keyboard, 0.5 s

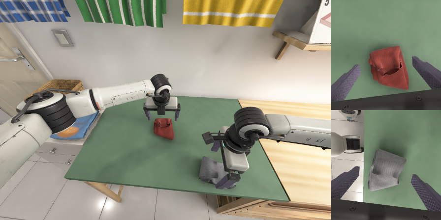R 199 480 177, 0 100 0, 16 0 99, 128. L -14 480 422, 1 96 28, 100 0 -4, 128. Base. Head 0 45. Camera 1342, 0 71 71, 100 0 0

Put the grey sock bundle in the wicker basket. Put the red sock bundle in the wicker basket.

R> d2 f43 L> f44 s2 x1
